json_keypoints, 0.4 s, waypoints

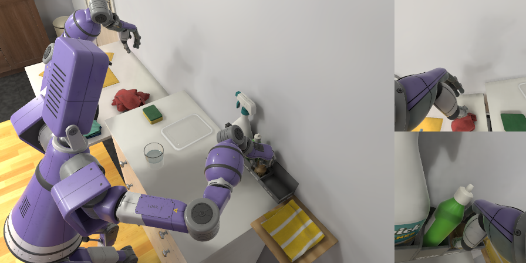R 621 -351 1076, 15 -11 -98, 80 -57 19, 24, tips 15 23 125, 24 62 126, 6 64 125, -10 43 57. L 495 340 1270, 3 -8 -100, -94 -34 0, 32, tips 15 -23 124, 23 -70 126, 6 -70 125, -10 -40 66. Base. Camera 13 -694 1955, 43 52 -74, 78 -62 2
{"right": {"points": [602.6, -338.0, 1193.8, 603.3, -338.1, 1071.8, 638.7, -363.7, 1080.1], "thumb": [15.0, 23.4, 124.5], "index": [23.8, 61.7, 125.6], "middle": [6.4, 64.0, 125.2], "ring": [-10.1, 42.5, 56.6]}, "left": {"points": [491.9, 349.7, 1390.0, 470.8, 330.7, 1270.5, 519.7, 348.5, 1270.4], "thumb": [14.9, -23.3, 124.2], "index": [23.3, -70.5, 125.5], "middle": [6.1, -70.1, 125.3], "ring": [-9.9, -40.2, 65.9]}, "base": [0.0, 0.0, 0.000]}

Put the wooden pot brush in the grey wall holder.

{"right": {"points": [602.6, -338.0, 1193.8, 595.6, -332.5, 1070.0, 646.5, -369.2, 1081.9], "thumb": [15.0, 16.6, 124.6], "index": [23.8, 75.9, 125.6], "middle": [6.4, 76.2, 125.2], "ring": [-10.1, 40.3, 65.9]}, "left": {"points": [491.9, 349.9, 1389.9, 470.8, 330.9, 1270.5, 519.7, 348.7, 1270.3], "thumb": [14.9, -22.7, 124.1], "index": [23.6, -70.9, 125.5], "middle": [6.0, -70.2, 125.5], "ring": [-9.9, -40.1, 66.0]}}
